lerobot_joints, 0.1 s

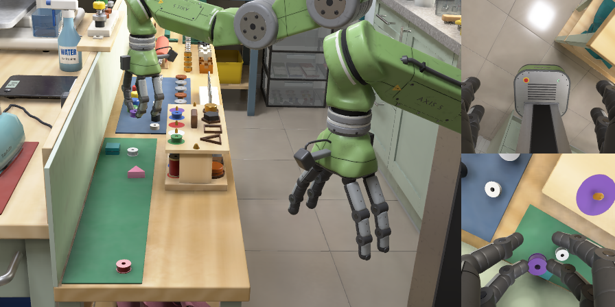R joints 66 29 26 42 140 118 -15, 306 -700 94, 1 -1 -100, 1 100 -1, 31, tips 18 -24 147, 18 24 146, -18 16 147, -18 -19 147. L joints -27 -35 80 67 121 147 -122, 387 38 162, 0 0 -100, 0 -100 0, 126, tips 18 74 147, 18 -74 147, -18 -74 147, -18 74 147. Torso joints 767. Base. Camera 1023 626 636, -55 -74 -40, -81 58 4
{"right_j1.pos": 65.9, "right_j2.pos": 28.8, "right_j3.pos": 25.5, "right_j4.pos": 42.3, "right_j5.pos": 140.2, "right_j6.pos": 118.2, "right_j7.pos": -15.3, "right_grip.pos": 25, "right_thumb_x.pos": 18.4, "right_thumb_y.pos": -23.8, "right_thumb_z.pos": 146.6, "right_index_x.pos": 18.4, "right_index_y.pos": 23.6, "right_index_z.pos": 146.4, "right_middle_x.pos": -18.4, "right_middle_y.pos": 16.4, "right_middle_z.pos": 147.0, "right_ring_x.pos": -18.4, "right_ring_y.pos": -18.8, "right_ring_z.pos": 146.7, "left_j1.pos": -27.3, "left_j2.pos": -34.7, "left_j3.pos": 79.6, "left_j4.pos": 67.5, "left_j5.pos": 120.5, "left_j6.pos": 147.2, "left_j7.pos": -122.2, "left_grip.pos": 100, "left_thumb_x.pos": 18.4, "left_thumb_y.pos": 74.0, "left_thumb_z.pos": 146.6, "left_index_x.pos": 18.4, "left_index_y.pos": -74.1, "left_index_z.pos": 146.5, "left_middle_x.pos": -18.4, "left_middle_y.pos": -74.1, "left_middle_z.pos": 146.5, "left_ring_x.pos": -18.4, "left_ring_y.pos": 74.1, "left_ring_z.pos": 146.5, "t1.pos": 767.3, "forward.pos": 0.0, "left.pos": 0.0, "turn_left.pos": 0.0}

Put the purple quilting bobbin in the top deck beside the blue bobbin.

{"right_j1.pos": 67.7, "right_j2.pos": 19.3, "right_j3.pos": 37.2, "right_j4.pos": 47.5, "right_j5.pos": 132.8, "right_j6.pos": 130.7, "right_j7.pos": -24.5, "right_grip.pos": 25, "right_thumb_x.pos": 18.4, "right_thumb_y.pos": -23.4, "right_thumb_z.pos": 146.7, "right_index_x.pos": 18.4, "right_index_y.pos": 23.2, "right_index_z.pos": 146.4, "right_middle_x.pos": -18.4, "right_middle_y.pos": 9.4, "right_middle_z.pos": 144.8, "right_ring_x.pos": -18.4, "right_ring_y.pos": -12.6, "right_ring_z.pos": 144.9, "left_j1.pos": -27.3, "left_j2.pos": -34.9, "left_j3.pos": 79.6, "left_j4.pos": 67.6, "left_j5.pos": 120.5, "left_j6.pos": 147.2, "left_j7.pos": -122.2, "left_grip.pos": 100, "left_thumb_x.pos": 18.4, "left_thumb_y.pos": 74.0, "left_thumb_z.pos": 146.6, "left_index_x.pos": 18.4, "left_index_y.pos": -74.1, "left_index_z.pos": 146.5, "left_middle_x.pos": -18.4, "left_middle_y.pos": -74.1, "left_middle_z.pos": 146.5, "left_ring_x.pos": -18.4, "left_ring_y.pos": 74.1, "left_ring_z.pos": 146.5, "t1.pos": 767.2, "forward.pos": 0.1, "left.pos": 0.0, "turn_left.pos": 0.0}
